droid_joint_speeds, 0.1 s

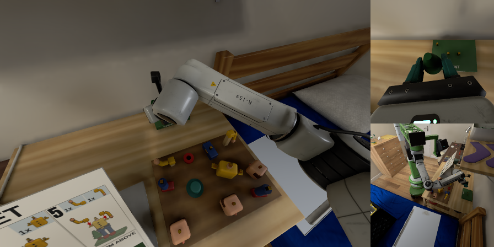R joints 10 71 -78 100 -131 66 34, 772 432 110, 40 57 -72, 82 -58 0, 45. Torso joints 339. Base. Head 20 53. Camera 512 220 452, 57 21 -80, 34 -94 0

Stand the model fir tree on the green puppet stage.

[-0.55, 0.04, 0.14, -0.81, -0.33, -0.03, 0.28, 0.62, 0.000, 0.000, 0.000, 0.00, 0.00, 0.00]
